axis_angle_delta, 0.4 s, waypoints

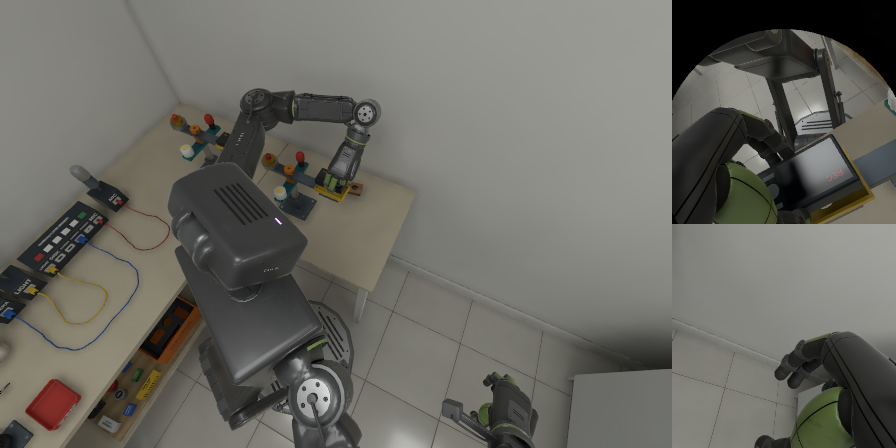R 303 -411 303, 0 0 -100, 97 26 0, 53, tips 15 13 124, 24 81 125, 6 81 125, -10 40 66, -21 39 60. L 368 234 274, -5 14 -99, 87 49 2, 44, tips 15 -16 124, 23 -75 125, 6 -75 125, -10 -43 56, -22 -42 51. Base. Camera 68 -233 1017, 26 40 -88, 83 -55 -1

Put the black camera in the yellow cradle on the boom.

right position: 0.0 0.0 0.0; rotation: -0.58 -0.82 0.00 0.1; gripper: 5.4; thumb: 0.0 0.0 0.0; index: 0.0 0.0 0.0; middle: 0.0 0.0 0.0; ring: 0.0 0.1 0.0; little: 0.1 0.0 -0.1
left position: 0.0 0.0 -0.7; gripper: 2.9; thumb: 0.3 -3.6 -1.1; index: -0.2 1.8 -0.4; middle: -0.1 1.8 -0.6; ring: 0.0 0.0 0.0; little: 0.0 0.0 0.0
base: 0.0 0.0 0.0
